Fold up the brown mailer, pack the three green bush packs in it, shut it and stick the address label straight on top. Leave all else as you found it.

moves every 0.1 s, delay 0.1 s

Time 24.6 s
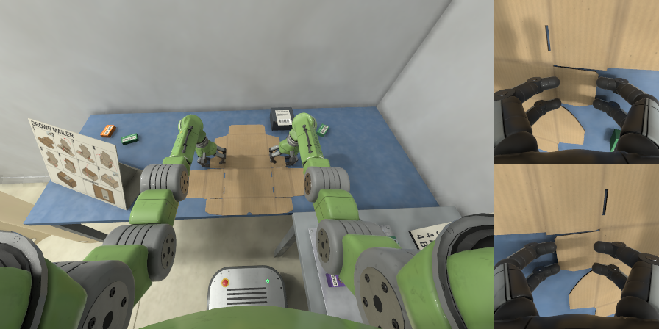C556 R538689386474597499403474498050t518465632i518531631m482531631r482466631e550611310 L459689384526596501404526498049t519534632i518469631m482469631r482534632e446606309 E498556

R490482498500500501500t500505499i500497499m500497499r500505499 L510482499t500495500i500501500m500501500r500497500
R486483498500500499500t501506498i500494498m500494498r500508498 L514482499500500501500t500495499i500505498m500505498r500494499
R482484498 L517483499500500501500i500506498m500506498r500493499e509497498
R479485498500500502500r500507499e492499499 L520485499500500499500e508498499
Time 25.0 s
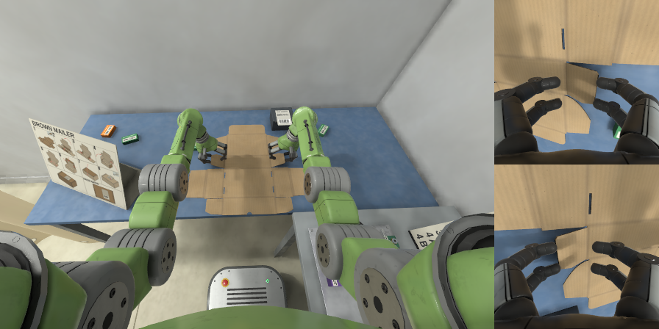C556 R535681386475597500403475497045t518467631i518527629m482527629r482468631e549609310 L462681384526597501404526498046t519534631i518472630m482472630r482533631e446603308 E498556

R478488498500500505500t500504500e495501499 L521487499500500496500e506497501
R482492498499500508500t500503500i500501501m500501501r500503500 L519492499499500492500t500497499i500499500m500499500r500495499e501498501
R485495498499500511500t500501501i500502501m500502501r500501501 L515495499499500489500t500499500i500498501m500498501r500498500e497503501
R488496498499500512500t500499501i500503501m500503501r500499501e503500501 L512496499500500488500i500497501m500497501r500500501e495508500
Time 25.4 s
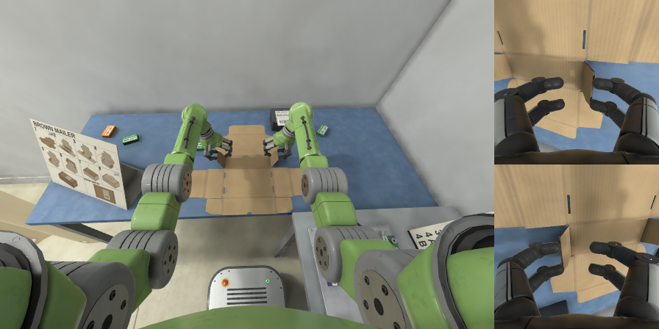C556 R528675387468595500405468497038t519472629i518526629m482526629r482473629e547609310 L469675385532595501405532497038t519528629i518474629m482474629r482528629e449603308 E498556

R487496498500500513500i500503501m500503501r500498502 L512496498500500487500t500502501i500497501m500497501e494506500
R484499498499500515500r500497502e503499501 L516498498500500484500r500502502e494504502
R480502498499500518500t500498501 L520501499500500482500t500502501
R480506498499500518500i500502500m500502500 L519505499500500482500i500498500m500498500r500503501
